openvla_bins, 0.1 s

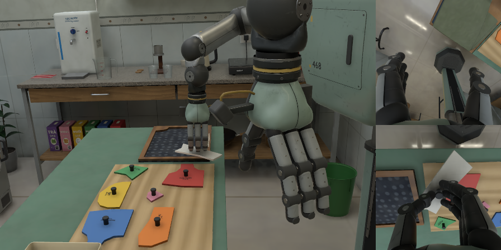R 33 67 1271, 2 96 27, -1 28 -96, 12, tips 0 -15 145, 23 11 146, 0 15 147, -23 11 146. L 119 78 537, 4 95 32, -39 -28 88, 126, tips 0 76 145, 23 -74 147, 0 -74 147, -23 -74 147. Base. Camera 570, -4 -94 -33

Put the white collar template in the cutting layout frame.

129 123 144 129 155 137 0 128 128 128 128 128 128 128 128 128 128 128 128 128 128 128 128 128 128 255 128 128 128 128 128 128 128 128 128 128 128 128 128 128 128
